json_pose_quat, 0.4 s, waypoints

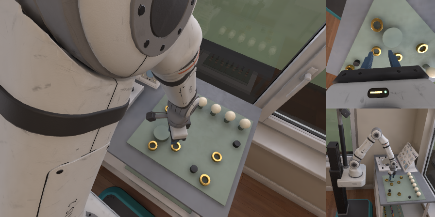R 479 -21 89, 1 0 -100, 73 68 1, 44. Base. Camera 205 -106 671, 50 26 -82, 56 -82 8
{"arm": {"position": [0.479, -0.021, 0.089], "rotation": [0.003, 0.397, 0.918, 0.004], "gripper": 0.044}, "base": [0.000, 0.000, 0.000]}

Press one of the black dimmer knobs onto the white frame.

{"arm": {"position": [0.448, -0.138, 0.074], "rotation": [0.004, 0.442, 0.897, 0.001]}}
